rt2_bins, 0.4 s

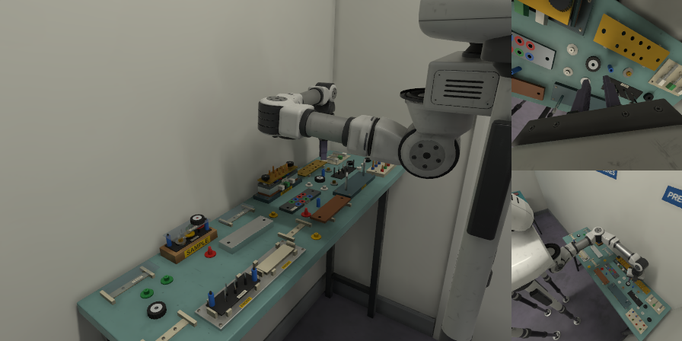R 656 -333 898, 0 0 -100, 60 -80 0, 24. Base. Camera 85 733 1347, 59 -71 -39, -78 -62 -5

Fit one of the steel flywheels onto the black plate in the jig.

0 139 73 101 128 129 107 200 128 128 128
